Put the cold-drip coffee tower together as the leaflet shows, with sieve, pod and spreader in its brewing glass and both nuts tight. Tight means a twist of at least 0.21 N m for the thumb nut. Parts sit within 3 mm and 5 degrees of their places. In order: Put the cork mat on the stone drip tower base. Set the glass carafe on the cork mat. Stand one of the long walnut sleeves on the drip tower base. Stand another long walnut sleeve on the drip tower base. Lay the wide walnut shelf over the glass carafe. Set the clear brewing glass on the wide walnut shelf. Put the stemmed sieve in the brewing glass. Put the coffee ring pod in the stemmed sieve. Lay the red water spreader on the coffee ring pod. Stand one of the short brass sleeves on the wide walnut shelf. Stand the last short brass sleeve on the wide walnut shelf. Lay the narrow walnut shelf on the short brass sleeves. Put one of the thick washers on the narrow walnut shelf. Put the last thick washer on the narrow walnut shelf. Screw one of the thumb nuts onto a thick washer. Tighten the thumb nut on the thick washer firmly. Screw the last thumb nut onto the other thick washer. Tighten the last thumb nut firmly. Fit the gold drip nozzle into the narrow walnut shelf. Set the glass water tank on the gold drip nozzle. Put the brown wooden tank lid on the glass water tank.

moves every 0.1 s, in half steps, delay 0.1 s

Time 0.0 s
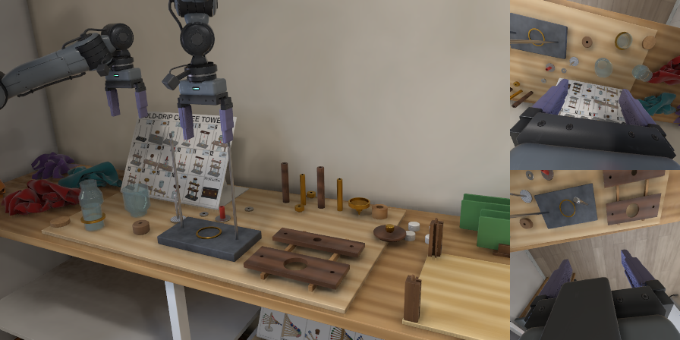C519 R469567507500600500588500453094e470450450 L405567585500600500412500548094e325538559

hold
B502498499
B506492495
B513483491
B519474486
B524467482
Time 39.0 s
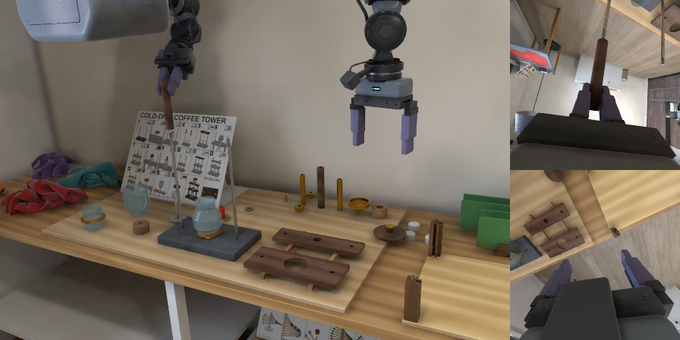C519 R557567471500600500572500431094e542450416 L439547552479561423597501474021e386484631

L500514500
hold
L500502500
hold
hold
L500518500
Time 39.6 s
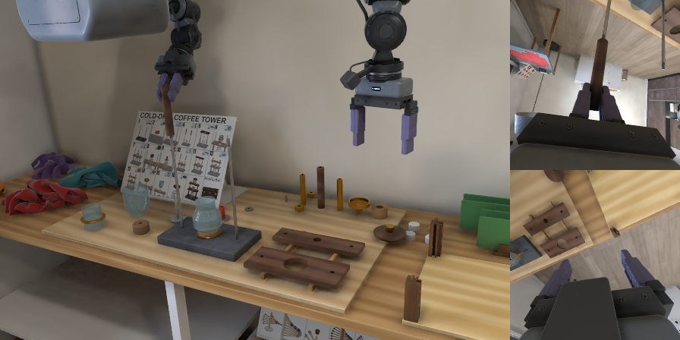C519 R557567472500600500572500431094e542450416 L439550552479561423597501474021e386486631

L500538500
L500554500
L500562500
L499566498
L500568500
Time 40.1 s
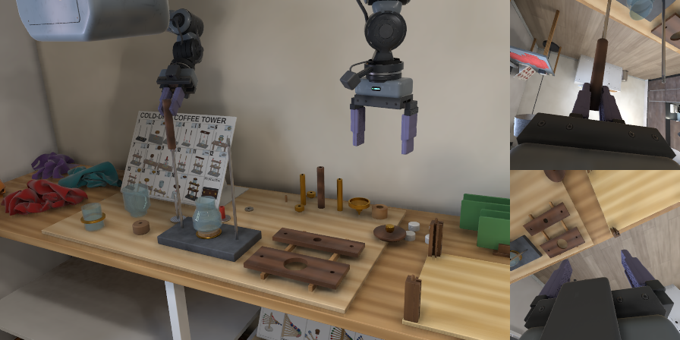C519 R557567472500600500572500431094e542450416 L439561552479560423597501474021e388491629

L500568500
L500566500
L500566500
L500566500
L500566500e520524486
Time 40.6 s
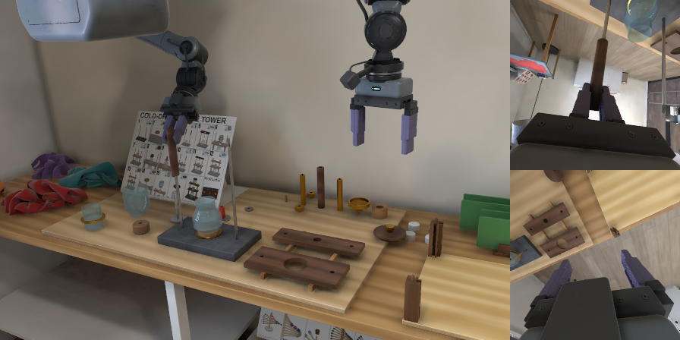C519 R557567472500600500572500431094e542450416 L439580552479560423597501474021e393500626

L500568500e522524485
L500568500e521528484
L500566500e520530482
L500566500e521530481
L500566500
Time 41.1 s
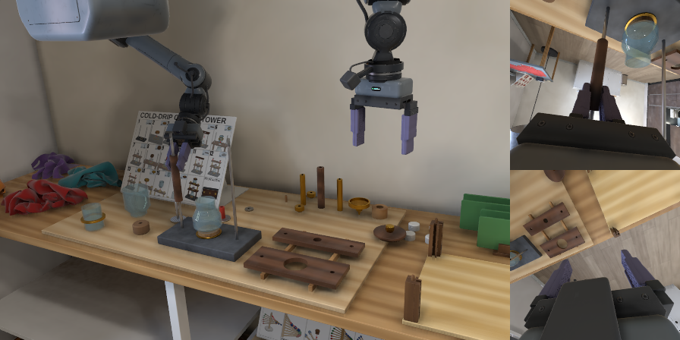C519 R557567471500600500572500431094e542450416 L439596552479561423597501474021e398508622

L499566498
L500562500
L500548500
L500530500
L500514500
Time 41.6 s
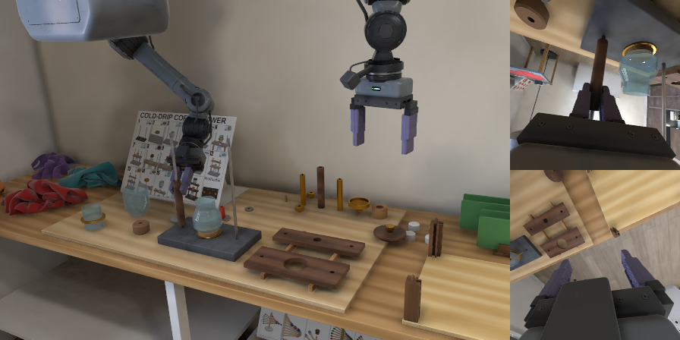C519 R557567471500600500572500431094e542450416 L439615552479561423597501474021e405516615

hold
hold
L500500500
L500500500500500500514
hold
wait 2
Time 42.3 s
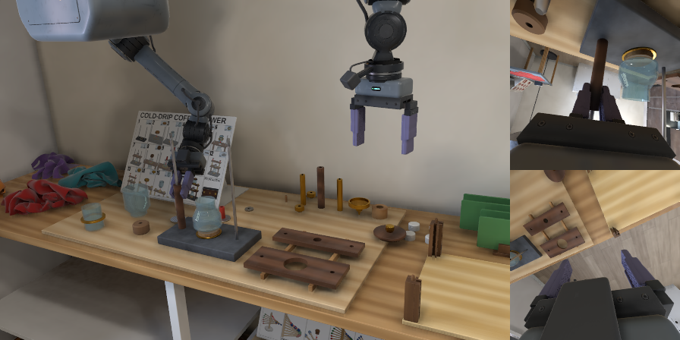C519 R557567472500600500572500431094e542450416 L439617552479561424597501474022e405517614

hold
hold
L501498502
L503490512
L505482525
L510470541502500499500
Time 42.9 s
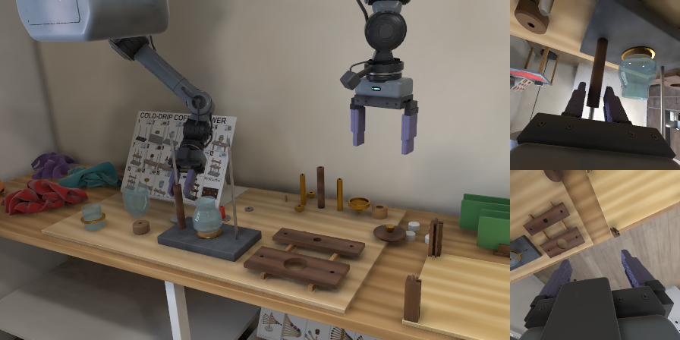C519 R557567471500600500572500431094e542450416 L440616553479561423597501474035e405516615

L510460554506500499500
L506454575516500495500
L497452592528500493500
L493452601538500490500
L490454603544500488500
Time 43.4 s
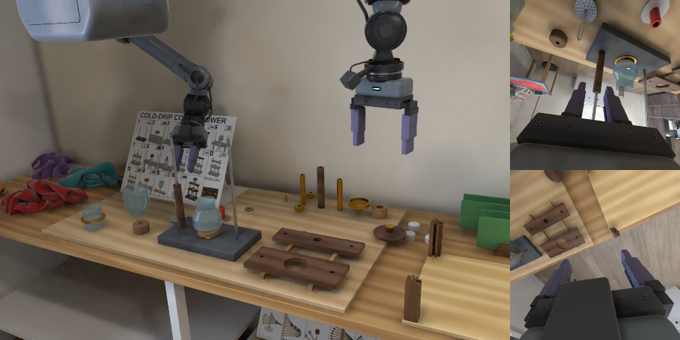C519 R557567472500600500572500431094e542450416 L441605570482571432597500474035e399504623

L488454604547500489500e445428529
L489452605547500489500
L492452606544500488500
L489452605544502488500
L490454598542502489500
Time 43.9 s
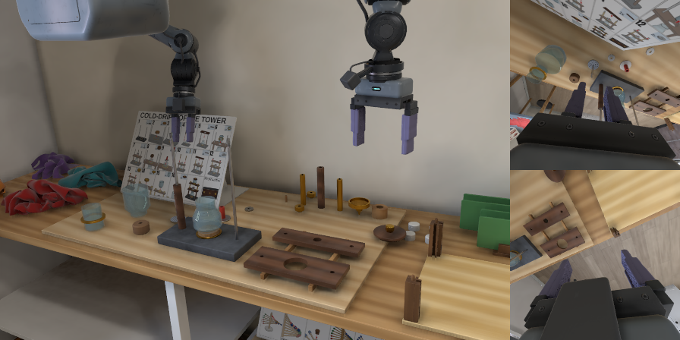C519 R557567472500600500572500431094e542450416 L439592599492594468597500475035e384486631

L493458587538500490500
L495468563528500493500
L496480541519500496500
L499490522
L499498505503500501500
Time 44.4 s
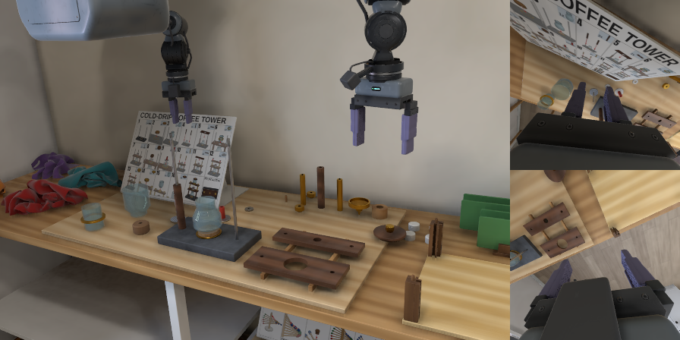C519 R557567472500600500572500431094e542450416 L437582621500600499597500474035e373478631

hold
hold
hold
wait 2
R501504502503500501500
R505512504507502500500
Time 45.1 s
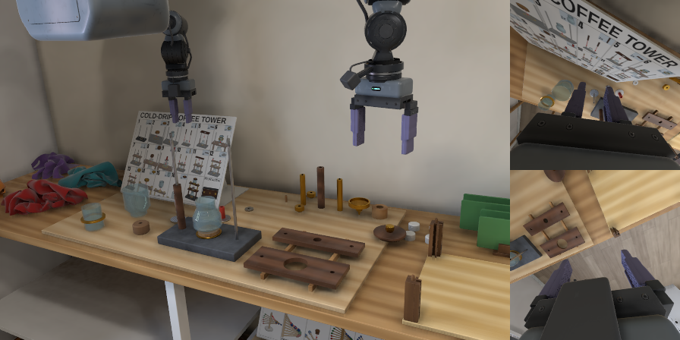C519 R557567472500600500572500431094e542450416 L437582621499600500597501474035e373478631

R508522507510504501500
R511530512515506503500e492536479
R513538518520506502500e489552472
R512546525524504502500e488560470 Le501492502
R511556535528504500500e486572476
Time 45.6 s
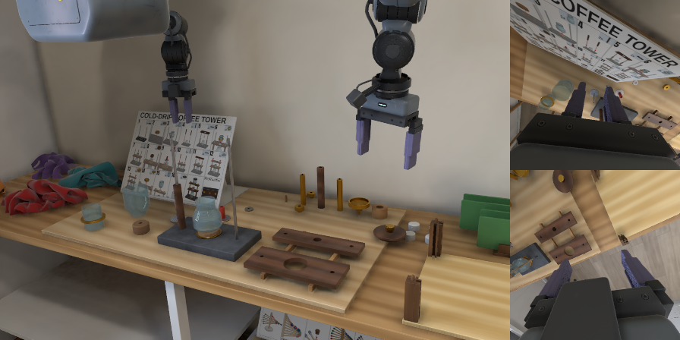C519 R560575475498599514569511429094e540458411 L437582621499600499597501474035e373478631

R510566545530502499500
R503572558530500499500e491590492 L500500500e502500499
R497578571530496496500e491596505 Le494506501
R492576590531492494500e495598519
R485578603530490492500e497600534
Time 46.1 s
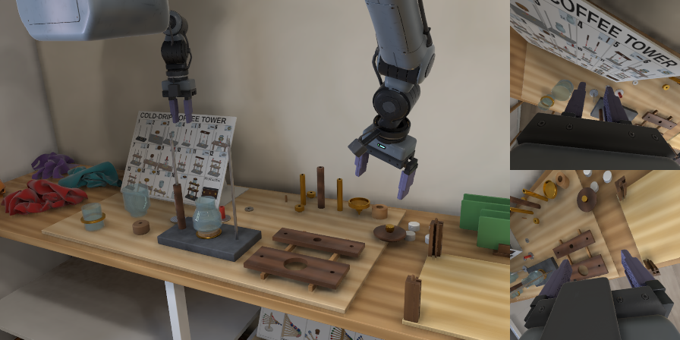C519 R561594491499591541570530435094e537482408 L437582621499600499597501474035e374477631

R477574617528486489500e501596550
R470564628526480485500e505590564
R465554636525476483500e507578577
R462542639523474480500e506570587
R463530641521474476500e507558593
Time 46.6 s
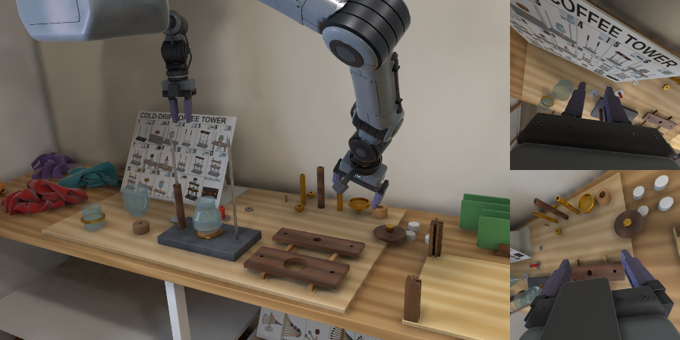C519 R554612525499578562584534458094e538508423 L437582621499600500597501474035e374477631

R462518635519472473500e508544594
R464506627518472471500e507532593
R471500614516474472500e507520588
R474494600513476474500e506512579
R480488585511478475500e504506567 L500500500
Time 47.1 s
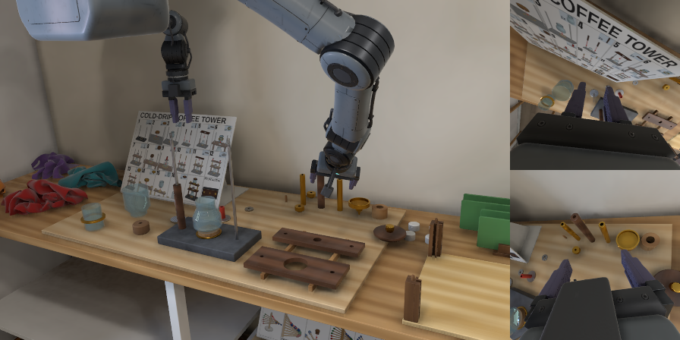C519 R545615561499566575598516487094e540519449 L437582621499600500597501474035e374477631

R483488567509482479500e501502555
R488490548506488483500e501498541
R493492532505492488500e502498527
R497496515
hold
